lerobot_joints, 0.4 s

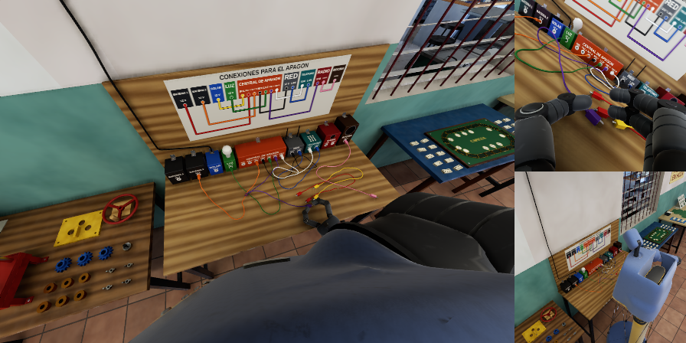R joints -47 53 -26 114 48 16 97, 387 -419 52, 98 16 -10, 19 -85 49, 25, tips 0 -24 159, 15 23 160, -15 23 160. Torso joints 873. Base. Head -20 54. Camera 119 -34 879, 55 -20 -81, -34 -94 0
{"j1.pos": -47.1, "j2.pos": 53.2, "j3.pos": -26.3, "j4.pos": 114.2, "j5.pos": 47.9, "j6.pos": 15.9, "j7.pos": 97.0, "grip.pos": 16, "thumb_x.pos": 0.0, "thumb_y.pos": -24.2, "thumb_z.pos": 158.9, "index_x.pos": 15.2, "index_y.pos": 22.9, "index_z.pos": 159.8, "middle_x.pos": -15.2, "middle_y.pos": 23.1, "middle_z.pos": 160.4, "t1.pos": 873.2, "forward.pos": 0.0, "left.pos": 0.0, "turn_left.pos": 0.0, "pan.pos": -20.0, "tilt.pos": 54.1}

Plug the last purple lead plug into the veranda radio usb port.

{"j1.pos": -54.5, "j2.pos": 53.9, "j3.pos": -25.3, "j4.pos": 115.0, "j5.pos": 52.0, "j6.pos": 20.6, "j7.pos": 97.6, "grip.pos": 16, "thumb_x.pos": 0.0, "thumb_y.pos": -24.6, "thumb_z.pos": 158.7, "index_x.pos": 15.2, "index_y.pos": 22.6, "index_z.pos": 159.8, "middle_x.pos": -15.2, "middle_y.pos": 23.4, "middle_z.pos": 159.7, "t1.pos": 873.2, "forward.pos": 0.0, "left.pos": 0.0, "turn_left.pos": 0.0, "pan.pos": -20.0, "tilt.pos": 54.1}
